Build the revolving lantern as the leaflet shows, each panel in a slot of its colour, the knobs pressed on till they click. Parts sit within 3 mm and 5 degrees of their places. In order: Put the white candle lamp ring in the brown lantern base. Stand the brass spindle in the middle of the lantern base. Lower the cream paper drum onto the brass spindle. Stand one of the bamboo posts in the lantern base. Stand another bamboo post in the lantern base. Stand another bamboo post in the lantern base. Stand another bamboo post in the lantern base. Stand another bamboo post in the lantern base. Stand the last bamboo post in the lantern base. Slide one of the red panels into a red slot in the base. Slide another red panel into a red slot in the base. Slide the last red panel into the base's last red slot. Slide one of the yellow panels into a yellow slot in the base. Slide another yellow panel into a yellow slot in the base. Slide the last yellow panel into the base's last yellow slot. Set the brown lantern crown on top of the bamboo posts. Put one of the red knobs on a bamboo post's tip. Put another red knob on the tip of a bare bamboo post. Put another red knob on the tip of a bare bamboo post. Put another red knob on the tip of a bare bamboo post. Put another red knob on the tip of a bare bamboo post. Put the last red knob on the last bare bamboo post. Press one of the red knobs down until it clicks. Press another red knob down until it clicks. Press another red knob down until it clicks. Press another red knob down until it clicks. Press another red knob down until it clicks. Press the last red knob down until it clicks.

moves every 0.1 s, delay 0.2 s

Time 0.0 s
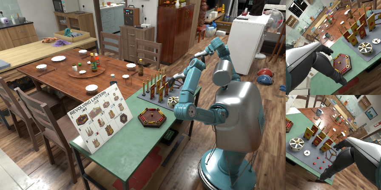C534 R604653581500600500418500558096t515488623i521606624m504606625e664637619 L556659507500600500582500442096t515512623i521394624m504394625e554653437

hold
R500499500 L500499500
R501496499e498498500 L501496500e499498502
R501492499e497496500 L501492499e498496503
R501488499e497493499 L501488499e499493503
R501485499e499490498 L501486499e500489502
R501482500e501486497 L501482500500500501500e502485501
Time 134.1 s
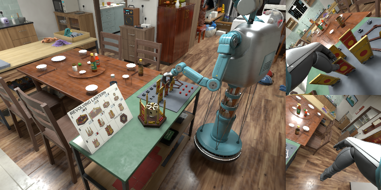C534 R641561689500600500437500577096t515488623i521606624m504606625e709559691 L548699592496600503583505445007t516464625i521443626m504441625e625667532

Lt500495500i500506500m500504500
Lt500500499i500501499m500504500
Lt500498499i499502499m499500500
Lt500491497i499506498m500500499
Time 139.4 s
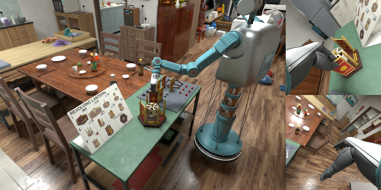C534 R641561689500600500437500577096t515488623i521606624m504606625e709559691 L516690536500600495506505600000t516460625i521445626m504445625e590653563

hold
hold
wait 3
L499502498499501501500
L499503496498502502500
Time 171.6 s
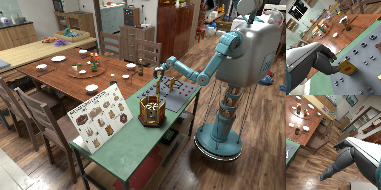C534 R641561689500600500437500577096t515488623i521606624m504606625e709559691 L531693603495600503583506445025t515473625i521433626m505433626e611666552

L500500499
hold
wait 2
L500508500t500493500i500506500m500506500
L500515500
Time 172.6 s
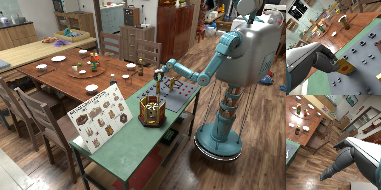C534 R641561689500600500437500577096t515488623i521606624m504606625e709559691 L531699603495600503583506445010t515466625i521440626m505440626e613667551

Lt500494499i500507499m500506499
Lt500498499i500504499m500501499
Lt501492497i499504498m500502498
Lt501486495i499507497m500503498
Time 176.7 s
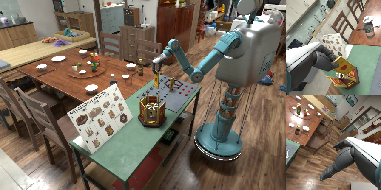C534 R641561689500600500437500577096t515488623i521606624m504606625e709559691 L521647537495600498585505552000t516460624i522446625m504445625e592654543

L493495463499481500500
L493495463500481500500
L493495463500482500500
L493495462499482500500
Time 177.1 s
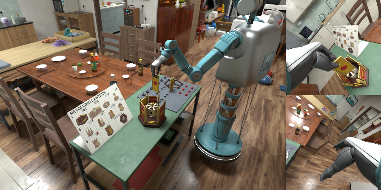C534 R641561689500600500437500577096t515488623i521606624m504606625e709559691 L518645521497600497567505574000t516460624i522446625m504445625e588650539

L494496462499481500500
L494496463499481500500
L493495463500482501500
L493495462500482501500
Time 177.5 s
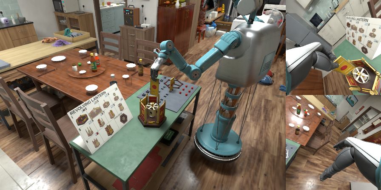C534 R641561689500600500437500577096t515488623i521606624m504606625e709559691 L516644506498600496548505588000t516460624i522446625m504446625e584644536

L493498463499481500500
L494512468499482500500e494487490
L494528474499484500500
L496543483499488501500
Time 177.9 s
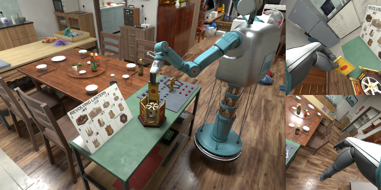C534 R641561689500600500437500577096t515488623i521606624m504606625e709559691 L513646489500600495519505598000t516460624i522446625m504446625e579637531

L498552493500492501500
L499557501500495500500
L500557504499497500500
L500556506
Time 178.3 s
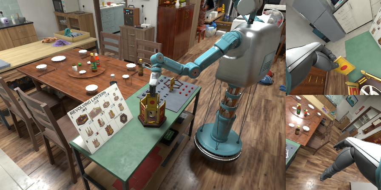C534 R641561689500600500437500577096t515488623i521606624m504606625e709559691 L513665486500600495508505600000t516460624i522446625m504446625e582641533

L501552507
L501540507
L501527505500499500500
L500514502
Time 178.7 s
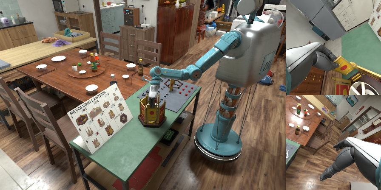C534 R641561689500600500437500577096t515488623i521606624m504606625e709559691 L513687489500600494507506600000t516461624i522446625m504446625e586646536

hold
hold
hold
hold
hold
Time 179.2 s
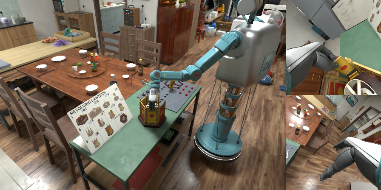C534 R641561689500600500437500577096t515488623i521606624m504606625e709559691 L513690489500600494506506600000t516461624i522446625m504446625e585646536

hold
L501501503500501501500
L501501505500502501500
L501502505500503500500
L501502505
L501502507501501500500
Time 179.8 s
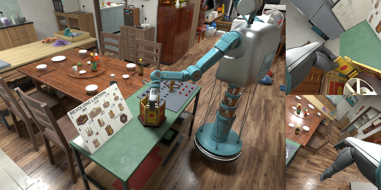C534 R641561689500600500437500577096t515488623i521606624m504606625e709559691 L513690491499600494508506600000t516461624i522446625m504446625e587648537

L501500508
L501500507
hold
L500501502
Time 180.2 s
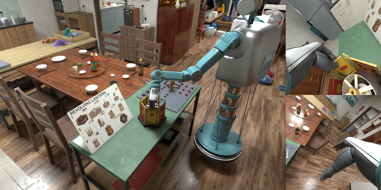C534 R641561689500600500437500577096t515488623i521606624m504606625e709559691 L513690494499600495510505599000t516461624i522446625m504446625e588649539

L500502501
L500504500
L500506500
L500508500
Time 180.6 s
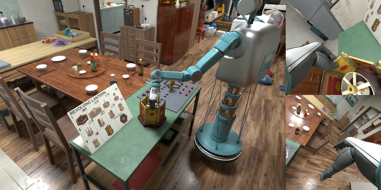C534 R641561689500600500437500577096t515488623i521606624m504606625e709559691 L513691495499600495510505599000t516461624i522446625m504446625e588649539

L500508500
L500505500
L500502500
hold
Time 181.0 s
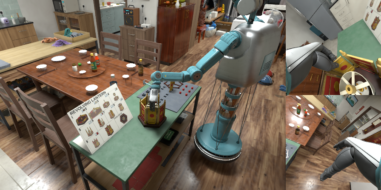C534 R641561689500600500437500577096t515488623i521606624m504606625e709559691 L513694494499600495510505599000t516461624i522446625m504446625e588649539

hold
Lt500503500i500496501m500496500
Lt500504500
Lt500503499i500496500m500496500
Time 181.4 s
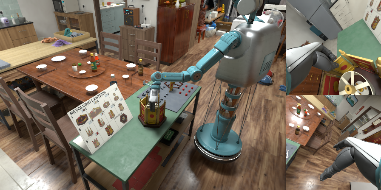C534 R641561689500600500437500577096t515488623i521606624m504606625e709559691 L513695494499600495510505599001t516461624i522445626m504445625e588649539

Lt500504499i500497500m500497500
Lt500502500i500500499m500499500
Lt500501501
Lm500501500
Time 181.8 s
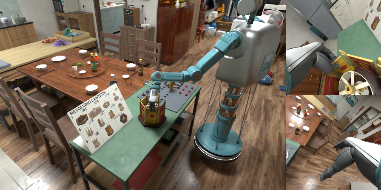C534 R641561689500600500437500577096t515488623i521606624m504606625e709559691 L513694494499600495510505599009t516465624i522441626m504440625e588649539

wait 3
Lt499506500i500494500m500494500
Lt499509500i500491500m500491500
hold
hold
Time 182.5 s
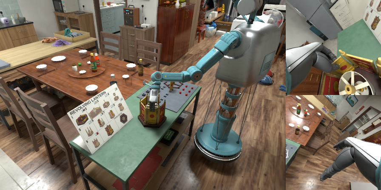C534 R641561689500600500437500577096t515488623i521606624m504606625e709559691 L513694494499600495510505599018t515470625i522437625m504436625e588649539

hold
hold
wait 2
L500493500
L500480500
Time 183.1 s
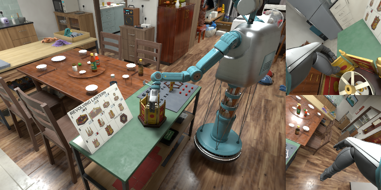C534 R641561689500600500437500577096t515488623i521606624m504606625e709559691 L513694494499600495510505599026t515474625i522433625m504432625e588649539

L503469506500503500500
L508464517500509500500
L513470527499514500500e518517503
L515480533499517500500
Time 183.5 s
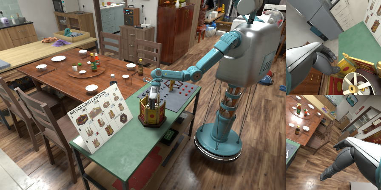C534 R641561689500600500437500577096t515488623i521606624m504606625e709559691 L514685496499600495513505599026t515474625i522433625m504432625e590651540

L516490536500519499500
L516495537501519499500
L517498537500519499500
L517499537500519500500
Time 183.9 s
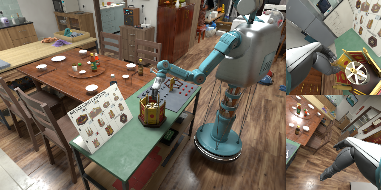C534 R641561689500600500437500577096t515488623i521606624m504606625e709559691 L520677510497600495538506592026t515474625i522433625m504432625e600659542

L517501537501518500500
L516502537501518499500
L516502536500519499500
L516502536500519500500e521508499
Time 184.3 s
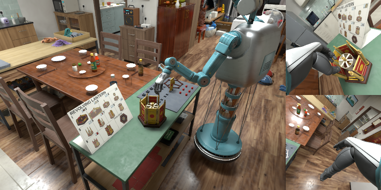C534 R641561689500600500437500577096t515488623i521606624m504606625e709559691 L527677526496600496561506579026t515474625i522433625m504432625e610665545

L517502536500518500500e519507498
L517502537500518499500
L516502537501519499500e515504495
L516502536501519500500e512501486
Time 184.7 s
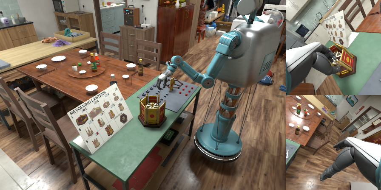C534 R641561689500600500437500577096t515488623i521606624m504606625e709559691 L534677542495600496580506559026t515474625i522433625m504432625e618668546

L516502536500519500500e511501487
L516502536500518500500
L516501536501518500500e507501494
L516501536501519499500e504500492
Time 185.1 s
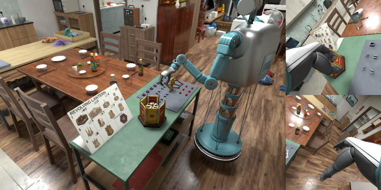C534 R641561689500600500437500577096t515488623i521606624m504606625e709559691 L541678560494600498595506531026t515474625i522433625m504432625e623669542

L516501536500519499500e503500495
L516502536500519500500
L517502537501519500500
L517502537501518499500
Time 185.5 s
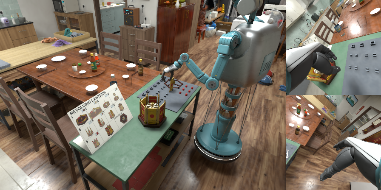C534 R641561689500600500437500577096t515488623i521606624m504606625e709559691 L547679576494600499600506504026t515474625i522433625m504432625e625669540

L516503536500518500500
L515504536500519500500
L516505536501519500500
L516507537501519500500
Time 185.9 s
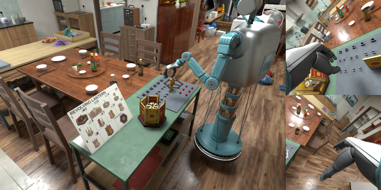C534 R641561689500600500437500577096t515488623i521606624m504606625e709559691 L553680590494600501598506480026t515474625i522433625m504432625e625669541

L516513537500518499500
L515521535500518499500
L511524528501514500500
L506523517501508500500
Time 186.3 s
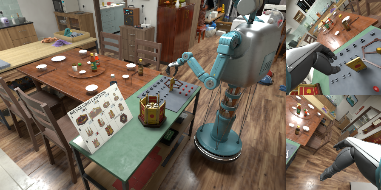C534 R641561689500600500437500577096t515488623i521606624m504606625e709559691 L561686608496600502587505451026t515474625i522433625m504432625e625669543

L503517507500504500500
L501509502
hold
hold
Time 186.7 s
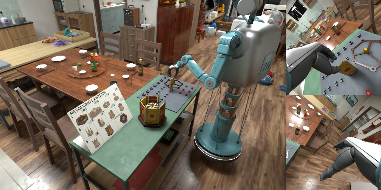C534 R641561689500600500437500577096t515488623i521606624m504606625e709559691 L562693612495600503583505444026t515474625i522433625m504432625e626670543

hold
hold
L500507500t501494500i499504500m500504500
L500514500
L500516500t500494500i500504500m500505500
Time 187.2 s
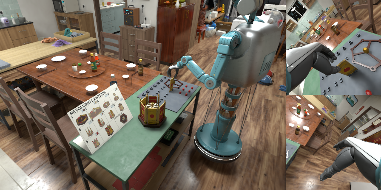C534 R641561689500600500437500577096t515488623i521606624m504606625e709559691 L562694612495600503583505444024t515473625i521434625m504433625e626670543

L500513500t500495500i500504500m500505500
L500507500t500495500i500504500m500505500
Lt500495500i500504500m500505500
Lt500495500i500504500m500505500
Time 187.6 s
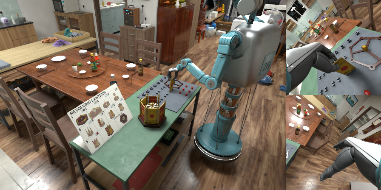C534 R641561689500600500437500577096t515488623i521606624m504606625e709559691 L562699612496600503583505444009t515465625i521440625m504441625e628670542

Lt500495500i500505500m500505500
Lt500495500i500505500m500505500
Lt500500499i500505500m500500499
Lt500494498i500502499m500501499
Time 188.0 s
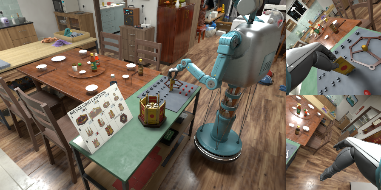C534 R641561689500600500437500577096t515488623i521606624m504606625e709559691 L562699612495600503583505444002t515462625i521444626m504445626e628670542

L500501500t501488495i500505497m500503498
Lt502482494i499508496m500505498
Lt502483494i499509496m501506498
hold
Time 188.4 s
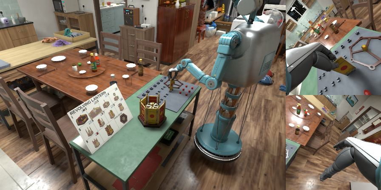C534 R641561689500600500437500577096t515488623i521606624m504606625e709559691 L562699612495600503583505445000t515460624i521445625m504444625e628670542

Li499510496
Lm500506497
hold
hold
hold
Lt503484494
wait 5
L499489499
L498479495501498500500
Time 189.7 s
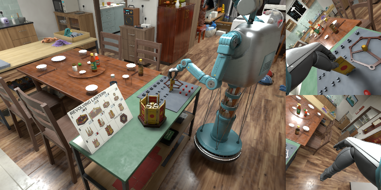C534 R641561689500600500437500577096t515488623i521606624m504606625e709559691 L562699612496600503583505444000t516460624i520445625m504445625e628670542

L493476480501493500500
L489480463500487500500
L486484453499484500500
L484488450500483500500
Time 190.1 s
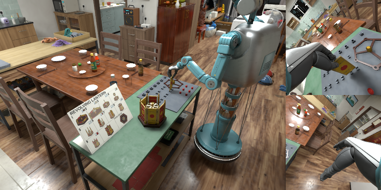C534 R641561689500600500437500577096t515488623i521606624m504606625e709559691 L559690601495600503589506456000t516460624i520445625m504445625e628669539

L484490449500482500500
L484491448499482500500
L484492448499482500500
L483493448500482500500
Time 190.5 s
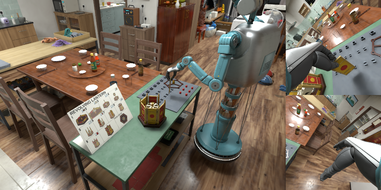C534 R641561689500600500437500577096t515488623i521606624m504606625e709559691 L552685579494600502598506480000t516460624i520445625m504445625e631668533

L484493448500482500500
L484492448499482500500
L483493448499481500500e495496490
L483494448499481500500
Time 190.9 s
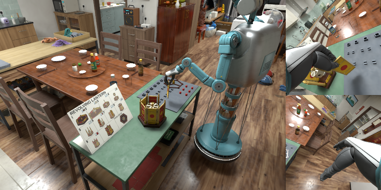C534 R641561689500600500437500577096t515488623i521606624m504606625e709559691 L547682559494600501600505503000t516460624i520445625m504445625e632667528

L483497448499482500500
L483501449499483500500
L482508452499484500500
L483516457500485500500
